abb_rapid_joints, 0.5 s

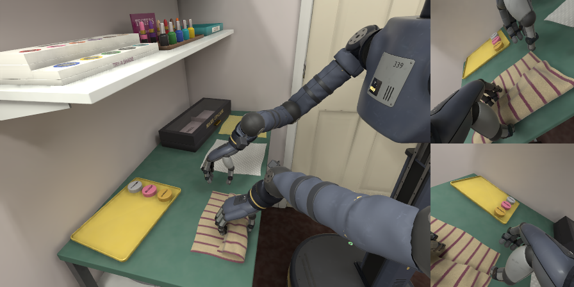R joints 41 9 -55 91 8 -83 69, 574 19 530, 3 18 -98, 98 -18 0, 48, tips 15 15 124, 21 78 126, 4 78 125, -13 79 122, -28 81 110. L joints 67 48 -101 108 27 -51 72, 517 165 479, 0 0 -100, -97 23 0, 64, tips 15 -13 125, 21 -104 125, 4 -80 126, -13 -78 122, -28 -79 109. Torso joints 729. Base. Camera 524 623 1021, 8 -86 -50, -100 -6 -6
T_ROB_R: MoveAbsJ [40.7,9.0,-55.3,90.7,8.4,-83.5,69.3], vmax, fine, tool0;
T_ROB_R: g_MoveTo 48.4;
T_ROB_R: Set_thumb [15.0,14.8,124.3];
T_ROB_R: Set_index [20.7,78.0,125.7];
T_ROB_R: Set_middle [3.7,78.3,124.9];
T_ROB_R: Set_ring [-12.7,78.8,121.6];
T_ROB_R: Set_little [-27.6,81.0,109.6];
T_ROB_L: MoveAbsJ [67.0,48.1,-101.1,107.8,27.1,-50.8,72.4], vmax, fine, tool0;
T_ROB_L: g_MoveTo 63.7;
T_ROB_L: Set_thumb [15.3,-13.1,124.8];
T_ROB_L: Set_index [20.8,-103.7,124.8];
T_ROB_L: Set_middle [4.1,-80.1,126.2];
T_ROB_L: Set_ring [-12.8,-77.6,121.9];
T_ROB_L: Set_little [-28.0,-78.8,109.3];
Set_torso [728.6];
Set_base [0.0,0.0,0.0];

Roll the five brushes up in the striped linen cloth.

T_ROB_R: g_MoveTo 48.9;
T_ROB_R: Set_thumb [15.1,14.2,123.8];
T_ROB_R: Set_index [20.9,78.1,125.1];
T_ROB_R: Set_middle [3.8,77.7,125.2];
T_ROB_R: Set_ring [-12.5,78.6,121.8];
T_ROB_R: Set_little [-27.5,81.2,109.5];
T_ROB_L: MoveAbsJ [66.7,48.6,-101.1,108.5,26.6,-51.0,72.6], vmax, fine, tool0;
T_ROB_L: g_MoveTo 48.7;
T_ROB_L: Set_thumb [15.1,-15.8,124.7];
T_ROB_L: Set_index [20.8,-101.8,125.6];
T_ROB_L: Set_middle [4.1,-78.3,125.2];
T_ROB_L: Set_ring [-12.8,-81.0,121.9];
T_ROB_L: Set_little [-27.5,-82.7,109.3];
